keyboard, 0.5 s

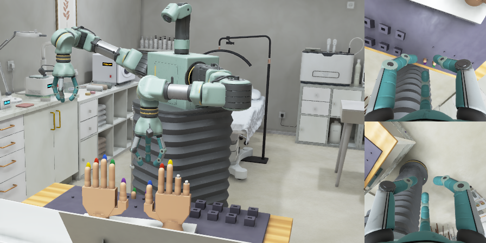R -481 348 1946, 0 100 0, -1 0 100, 39, tips 0 -28 146, 24 14 146, -24 14 147. L -96 468 1496, 0 100 -1, -81 0 -58, 39, tips 0 28 146, 24 -14 147, -24 -14 146. Base. Camera 653, 1 22 98, 100 -4 0

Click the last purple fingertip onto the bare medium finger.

L> a5 f80 w62 q25
